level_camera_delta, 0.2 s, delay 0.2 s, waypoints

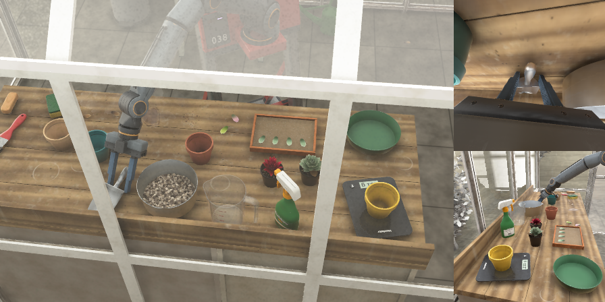R -409 1505 1119, -24 78 -57, 92 0 -39, 52. Camera 1522, -3 77 64, 100 4 0

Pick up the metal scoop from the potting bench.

R500499500500500500460
